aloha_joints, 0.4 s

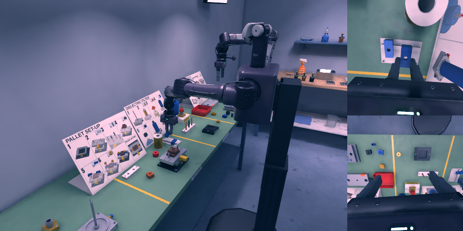R joints 15 130 4 122 -84 44 120, 334 -390 379, 0 0 -100, 0 100 0, 110. L joints 91 -1 -116 58 -67 13 56, 561 -1 72, 1 0 -100, 100 -9 1, 21. Torso joints 836. Base. Camera -54 1191 766, 40 -83 -39, -90 -43 -2
[1.586, -0.009, -2.018, 1.014, -1.178, 0.230, 0.983, 0.19, 0.259, 2.275, 0.061, 2.122, -1.469, 0.762, 2.090, 1.00, 0.836, 0.000, 0.000, 0.000]

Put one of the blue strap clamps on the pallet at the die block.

[1.734, 0.241, -1.956, 1.424, -1.244, 0.201, 1.099, 0.08, 0.258, 2.275, 0.062, 2.123, -1.469, 0.762, 2.092, 1.00, 0.836, 0.000, 0.000, 0.000]
